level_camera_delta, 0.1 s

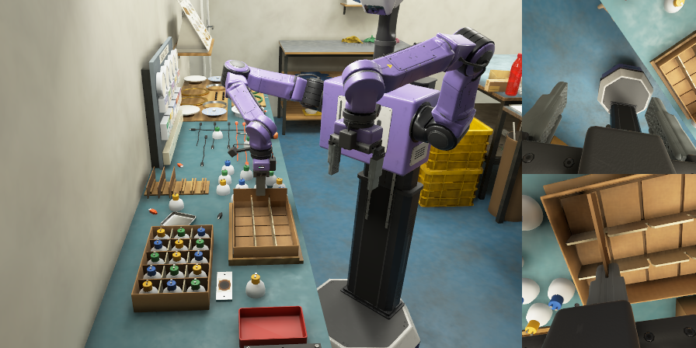R 4 676 1255, 0 100 0, 4 0 -100, 2. L 209 440 892, 0 100 0, -70 0 71, 94. Base. Camera 778, 0 44 90, 100 -1 0

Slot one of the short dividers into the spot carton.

R503501498500498500498 L500500500 B500500500
